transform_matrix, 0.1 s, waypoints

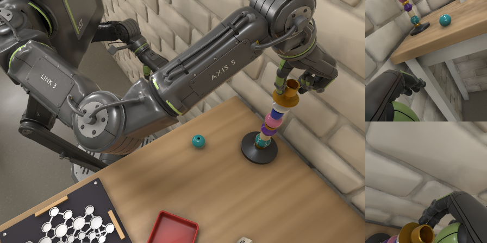R 621 -238 1165, -1 -1 -100, 93 35 -1, 29, tips 15 24 125, 23 68 125, 6 68 125, -9 40 65, -21 39 58. L 288 -8 862, 16 -28 -95, -87 41 -27, 96, tips 15 12 123, 21 -106 124, 4 -106 125, -13 -107 122, -28 -104 102. Base. Camera 434 -613 1553, -6 56 -83, 99 11 1
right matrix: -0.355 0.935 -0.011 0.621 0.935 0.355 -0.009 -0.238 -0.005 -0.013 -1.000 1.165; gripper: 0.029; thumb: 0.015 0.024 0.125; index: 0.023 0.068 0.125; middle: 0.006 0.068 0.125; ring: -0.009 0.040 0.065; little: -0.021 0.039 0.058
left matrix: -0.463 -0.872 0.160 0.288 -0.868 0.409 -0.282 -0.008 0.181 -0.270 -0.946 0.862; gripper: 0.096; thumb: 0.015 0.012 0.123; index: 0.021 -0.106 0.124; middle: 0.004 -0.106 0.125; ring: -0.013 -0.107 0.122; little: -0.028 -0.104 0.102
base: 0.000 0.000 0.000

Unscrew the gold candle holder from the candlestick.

right matrix: 0.074 0.997 -0.010 0.622 0.997 -0.074 -0.010 -0.238 -0.011 -0.009 -1.000 1.165; gripper: 0.021; thumb: 0.015 0.026 0.125; index: 0.023 0.062 0.125; middle: 0.006 0.063 0.125; ring: -0.009 0.041 0.066; little: -0.021 0.038 0.059
left matrix: -0.466 -0.871 0.157 0.289 -0.867 0.414 -0.276 -0.007 0.176 -0.265 -0.948 0.862
